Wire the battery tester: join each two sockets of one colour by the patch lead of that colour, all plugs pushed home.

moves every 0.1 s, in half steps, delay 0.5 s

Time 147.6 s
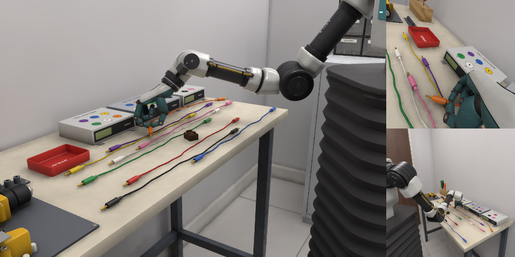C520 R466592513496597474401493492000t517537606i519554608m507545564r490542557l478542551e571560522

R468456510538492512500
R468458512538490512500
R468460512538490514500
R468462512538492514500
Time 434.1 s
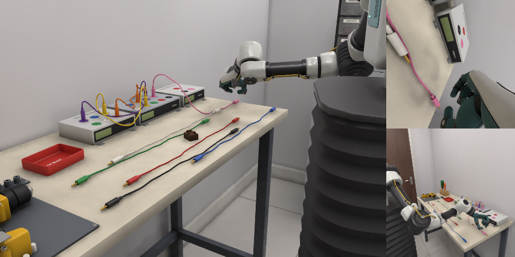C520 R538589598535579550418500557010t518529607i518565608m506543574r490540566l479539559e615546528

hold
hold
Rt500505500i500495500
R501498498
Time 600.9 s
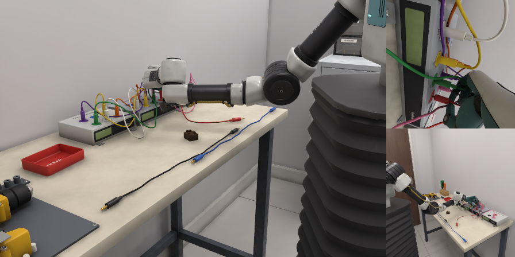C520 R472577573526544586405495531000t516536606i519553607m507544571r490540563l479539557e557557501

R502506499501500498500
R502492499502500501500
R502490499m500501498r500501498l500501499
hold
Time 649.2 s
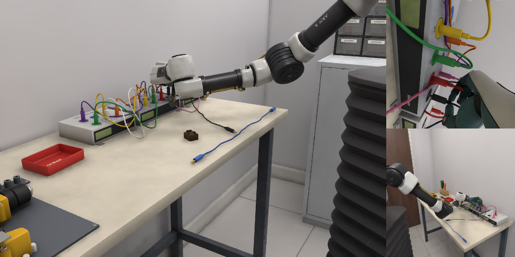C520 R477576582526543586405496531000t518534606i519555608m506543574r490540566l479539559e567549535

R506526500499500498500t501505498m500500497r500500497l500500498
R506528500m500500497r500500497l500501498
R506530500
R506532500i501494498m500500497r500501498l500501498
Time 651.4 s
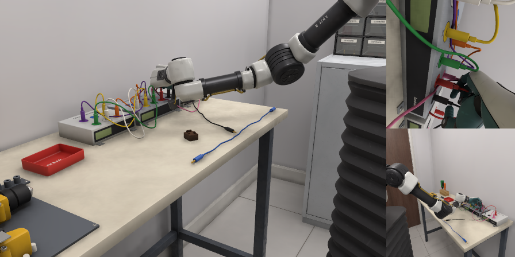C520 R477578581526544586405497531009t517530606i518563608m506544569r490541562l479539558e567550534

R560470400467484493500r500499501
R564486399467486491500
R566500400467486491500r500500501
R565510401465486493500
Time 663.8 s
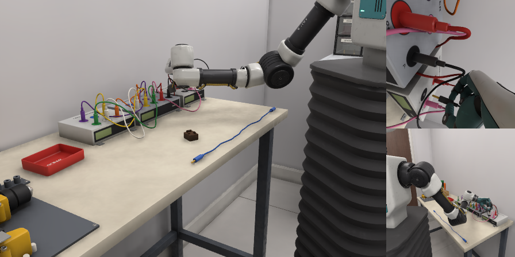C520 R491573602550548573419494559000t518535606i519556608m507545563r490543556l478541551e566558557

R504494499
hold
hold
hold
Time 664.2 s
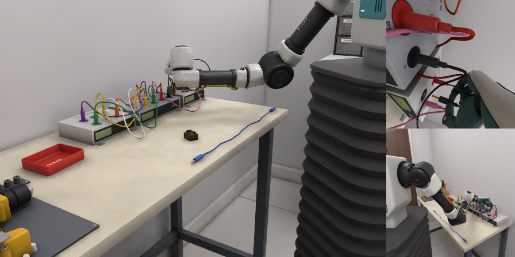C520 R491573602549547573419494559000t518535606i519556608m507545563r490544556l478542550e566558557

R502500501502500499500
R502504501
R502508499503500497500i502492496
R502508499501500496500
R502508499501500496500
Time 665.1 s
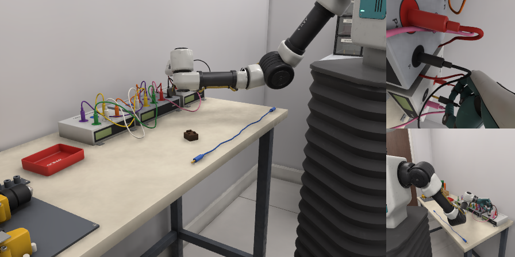C520 R492574603550545574419494559000t518535606i519556609m507545563r490544556l478542550e566559557

hold
hold
hold
R502498499502502501500
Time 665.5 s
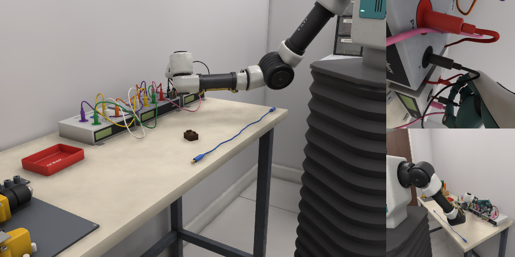C520 R492576603551544574419496559000t518535607i520556609m507545563r490544556l478542550e566559556

R502500499503502503500
R502504499
R501506498
R501506496
R500504494
hold
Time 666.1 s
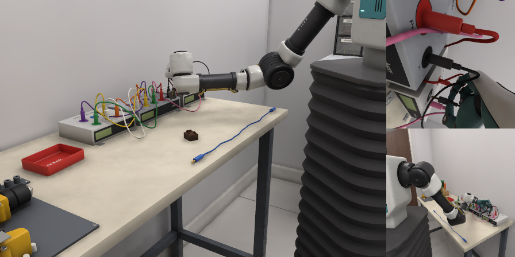C520 R492576603551544574419495559000t518535607i520556609m507545563r490544556l478542550e566559556

Rt501509496i501491495
Rt501510495i501490494
Rt502512494i501488493
Rt502513493i501487492
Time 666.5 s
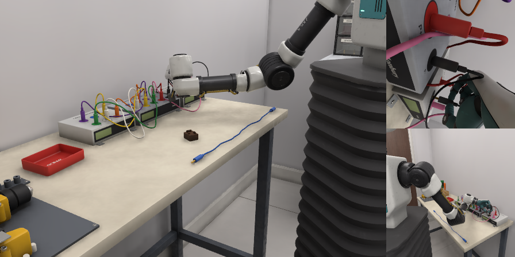C520 R492577603551543574420494559000t518535607i520556609m507545563r490544556l478542550e566559555

Rt502512494i501488493
Rt502508496i502492495
Rt501508496
R502498499t501510495i501490494
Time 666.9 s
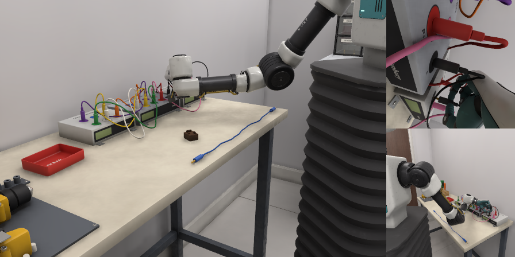C520 R492578602551543574420494559000t517535607i521556609m507545563r490544556l478542550e565559555

Rt502515492i502486491m500500501r500499501l501500501
R502498499t503518489i503483488
R502500499t503514492i503486491m500500499
R502504499t502514492m500500499r500500499
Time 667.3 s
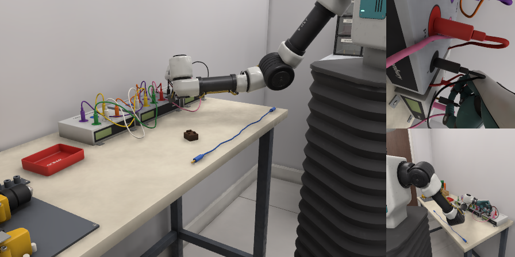C520 R492578602551543574420494559000t517535607i520556609m507545563r490544556l478542550e565559555

R502506499t503517490i504484489
R502510499t503520488i504481487
R502514499t504522486i505479484
R502514499499500498500t504524484i505477482
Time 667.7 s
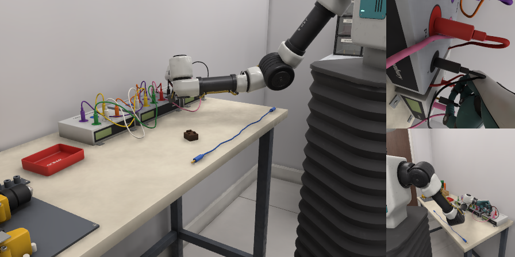C520 R492578602551543574420494559000t517535606i519555609m507545563r490543556l478541551e566559555

R502516499t505526481i506475479
R504518499t506527480i507474478
R505520497
hold
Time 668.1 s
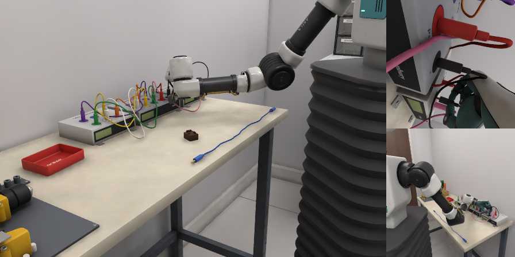C520 R492579602551544574420494559000t517535606i519556609m507545562r490543556l478541551e566559555

hold
hold
R502510499t507525482i506475479m500500501r500501500
R500504500500500500500t505515491i504484489m500499505r500499504l501499502
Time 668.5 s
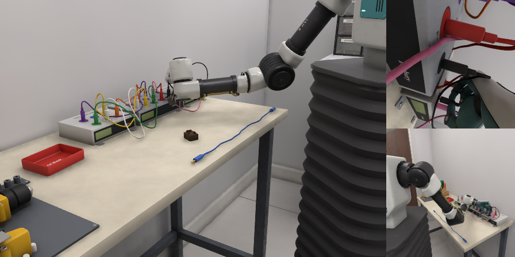C520 R492580602551544574420494559000t515536606i518556609m507545562r490543556l478541551e565559554

R500500500t504502498i501498496m500499509l501498505
R500496500t503496501i500505499m500499509r500498507l501497505
R502492501i499506500l500499506
R502484501t502497501r500499505
R502480501m500500502r500500502l500500502
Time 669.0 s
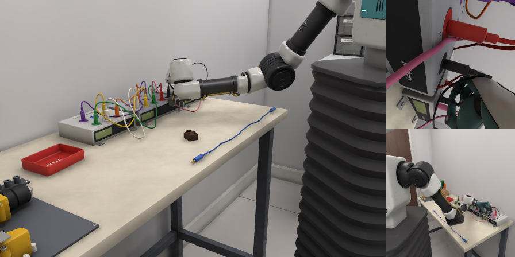C520 R492581602551544574420494559000t514537606i518556609m507545563r490543556l478541551e566559554

R502478501t501499500i500499500r500500502l500500501
R502478501i500499500r500500501
R501480502t499501500
R502486501
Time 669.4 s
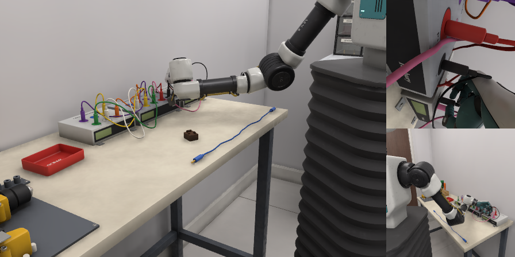C520 R492580602551544574420494559004t517533606i518561608m507544573r490541564l479539558e566559554

hold
hold
hold
R502496499501500498500t500504500i501495500
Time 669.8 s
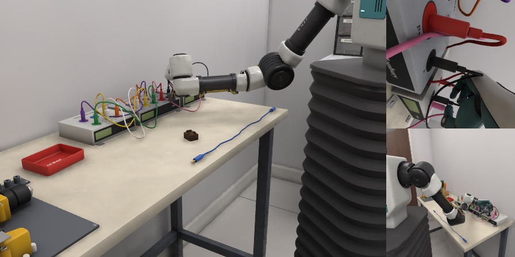C520 R492577603551544574420494559006t518532607i518561608m507543574r490540566l478539560e566559555

R503496497
Ri500495500
Rt500497500i500495500
R502498499i500495500
R502502499t500500499i500498499
R502506499t501505498i501497498m500500498r500500498l501500498
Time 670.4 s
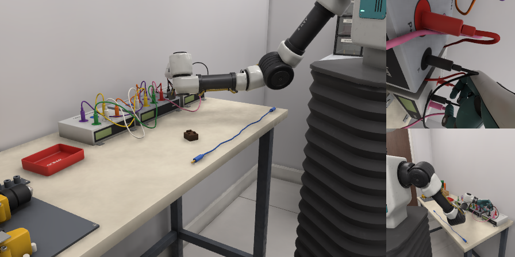C520 R492576603551543574420494559003t517534607i518560608m507543574r490540566l478539560e565559556

R503510497t501508497i501495496m500500497r500500497
R503512497t501507497m500500497r500500497l501501497
R505514497t501507497i501494497m500500497r500500497
R504518499499500498500m500500497r500500497l501500497
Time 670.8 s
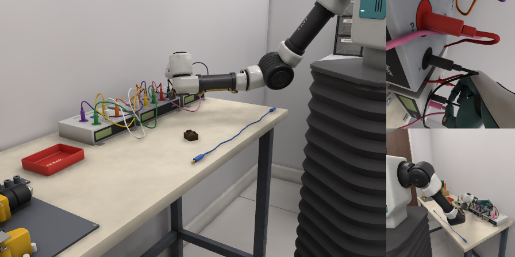C520 R492576603552543574420494559000t517533607i519554609m507543574r490540566l478539560e565559556

R504522499i501494497m500500497r500500497l500500498
R504526499m500500497r500500497l500500498
R507522498499500498500m500500497r500501497l500500498
R507522498
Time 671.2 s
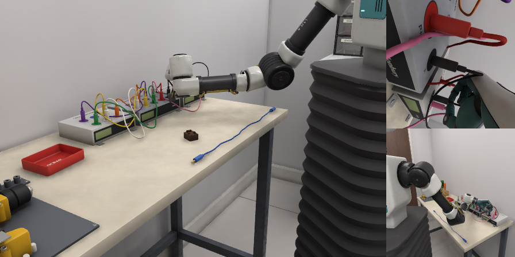C520 R492577602551543574420494559000t517536606i519553607m507544572r490540564l479539558e565559555

R505520497m500500497r500501498l500501498
R502508499
R501492498501500498500
Rm500501498r499501499l500501499
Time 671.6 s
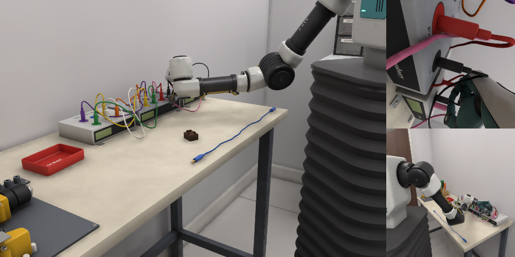C520 R492579603551543574420494559000t516536605i519554607m507544568r490540560l479540555e565559555

R501494498
hold
R503496497
hold
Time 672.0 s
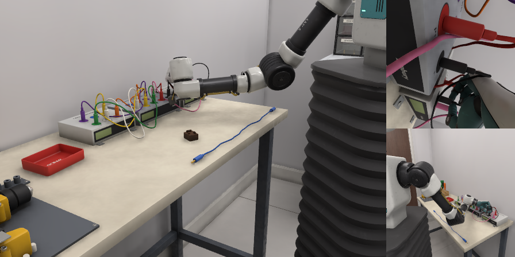C520 R492580603552543574420495559000t513537604i519556609m507544564r490541557l478540552e566559555

hold
R501498498t502505498i501494496m500500501
Rt502500500i500501498m499499505r500499504l500500502
R500496500t501495501i499508499m499498508r501498508l501497505
R501494498t501493503i499510500m500499506l501498504
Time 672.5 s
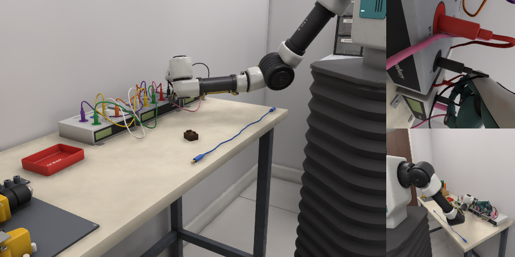C520 R492579603552543574420495559000t516536605i519555608m507545562r490542556l478541551e566559555

R500486494t501493502m500500504
R498478483499500502500t501497500m500500502r500500502l500500502
R504468470489498510500m500500504r500500502
R511464457475498516500t500501499l500500502
R527468445468498520500m500501502l500500502
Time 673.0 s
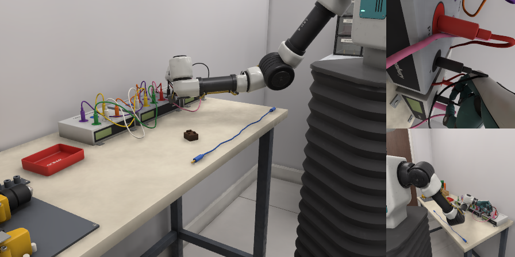C520 R492579603552543574420495559003t517533606i518559607m506543569r490540562l478539555e566559555

R539474438468498520500
R553486433468498520500
R557492434465498522500
R557500441465498522500
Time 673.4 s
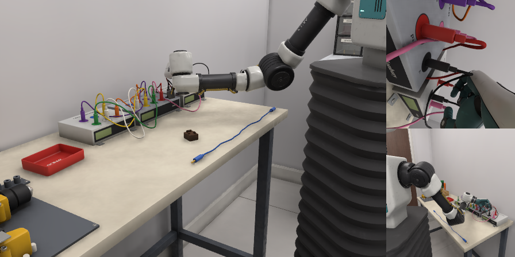C520 R492575599549548572419494559010t518529607i518565608m506543573r490540566l478539557e565559554

R553502448466498520500
R548504459466498520500
R540504467465498522500
R531502477467500522500
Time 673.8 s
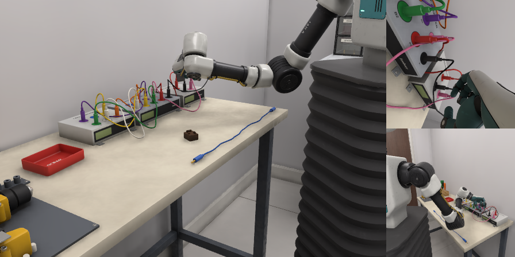C520 R499572586540570560419496558010t517529607i518565608m506544574r490540566l478539559e572562557

R525500482468500518500
R516498488478500511500
hold
R499498496498500501500
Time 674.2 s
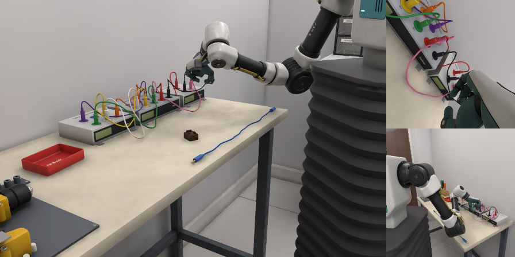C520 R508574576527587542418497558010t517529607i518565608m506544574r490540566l478539559e583564562

hold
hold
hold
hold
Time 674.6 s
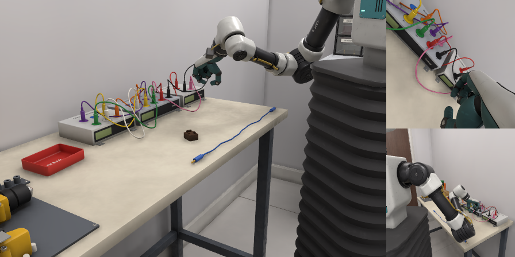C520 R512574573517595526418499558010t517529607i518565608m506544574r490540566l478539559e592558576

hold
R499498498
hold
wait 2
B502502500
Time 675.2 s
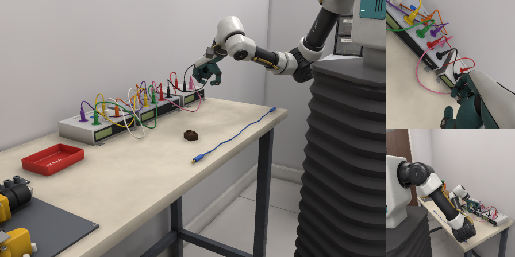C520 R512575573517595526418499558010t517529607i518565608m506544574r490540566l478539559e592558577

B507508500
B514517500
B521526499
B527534499
B533540499
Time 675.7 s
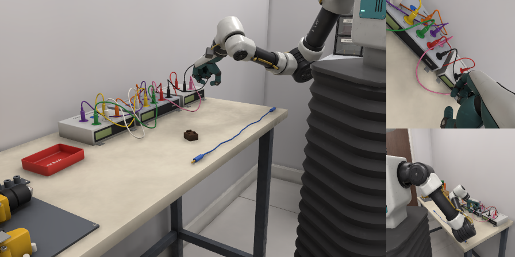C520 R512575573517595526418499558010t517529607i518565608m506544574r490540566l478539559e592558577

B537546499
B540549499
B542551499
B543551499
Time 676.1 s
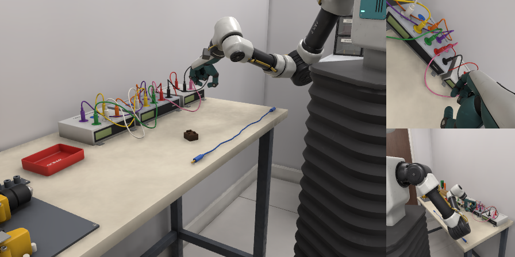C520 R508575564516595525418499558010t517529607i518565608m506544574r490540566l478539559e589559568

B542551498
B539548498
B535544499
B530538500
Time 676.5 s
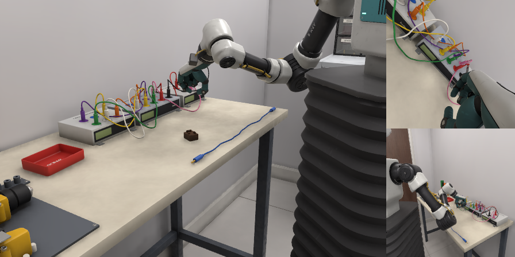C520 R499575539517595526418499558010t517529607i518565608m506544574r490540566l478539559e580558546

B525530500
B519522499
B511513499
hold
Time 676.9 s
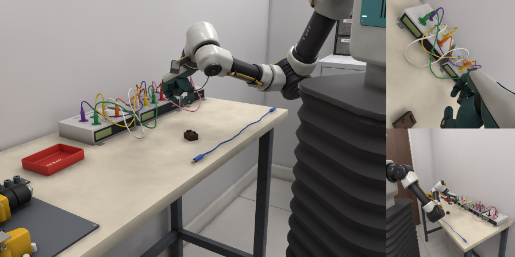C520 R488575514517595526419499558010t517529607i518565608m506544574r490540566l478539559e570558521

hold
hold
hold
hold
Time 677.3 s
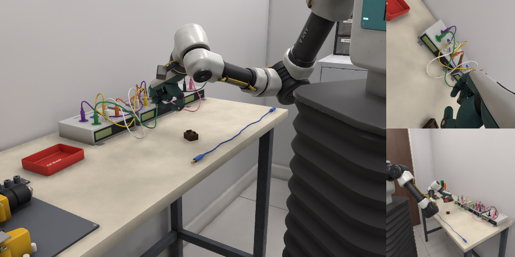C520 R482575500517595526419499558010t517529607i518565608m506544574r490540566l478539559e563557505

hold
hold
hold
hold
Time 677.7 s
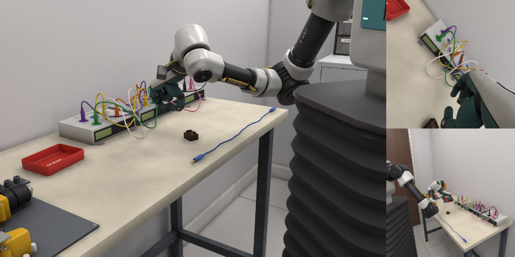C520 R483575501517595525419499558010t517529607i518565608m506544574r490540566l478539559e563557504

R509502488487500509500
R519508474475498518500
R532516459467498522500
R539524446465498522500
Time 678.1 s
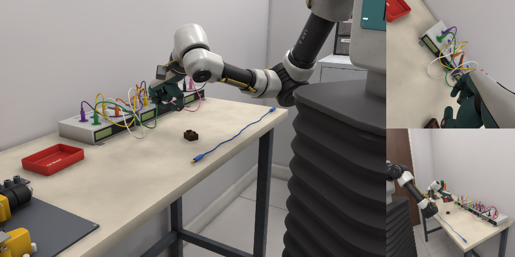C520 R482575500517595526419499558010t517529607i518565608m506544574r490540566l478539559e563558503

R547530432466498520500
R549534424466496520500
R549534424465496522500
R546532429467498522500
